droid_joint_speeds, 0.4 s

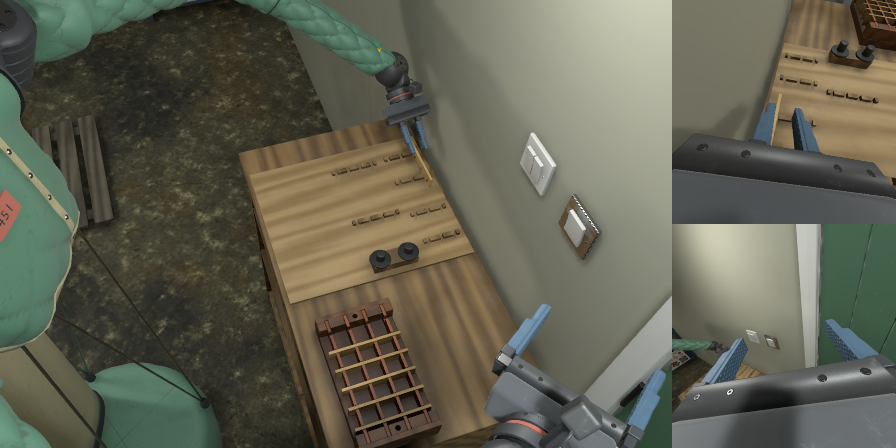R joints 44 32 -3 104 -100 66 -25, 879 -304 692, 65 75 -12, 76 -65 7, 110. L joints 65 58 -102 64 -15 49 -118, 843 518 93, 32 -77 -56, -94 -32 -11, 24. Torso joints 892. Camera 612 -566 1285, 1 58 -81, 100 -2 0

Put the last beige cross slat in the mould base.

[0.00, 0.00, 0.00, 0.01, 0.00, 0.00, 0.00, 0.00, -0.08, -0.10, 0.04, -0.22, 0.01, 0.12, -0.09, 0.78, 0.000]
